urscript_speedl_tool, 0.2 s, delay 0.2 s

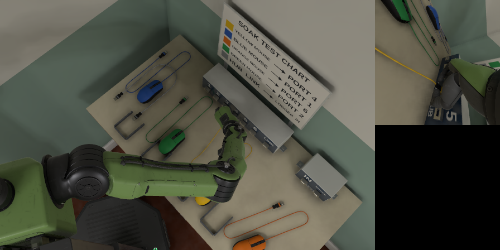R 151 1342 520, 40 86 32, -60 -2 80, 13, tips 17 27 106, 17 67 107, 6 43 74, -10 40 66. Base. Camera 1376, -1 94 35, 100 1 0

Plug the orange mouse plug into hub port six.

speedl(in_tool([-0.005, -0.003, -0.019, -0.01, 0.09, -0.04]), a=5)
rq_move(221)
set_thumb([0.000, 0.000, 0.000])
set_index([0.000, 0.000, 0.000])
set_middle([0.000, 0.000, 0.000])
set_ring([0.000, 0.000, 0.000])
set_base([0.000, 0.000, 0.00])
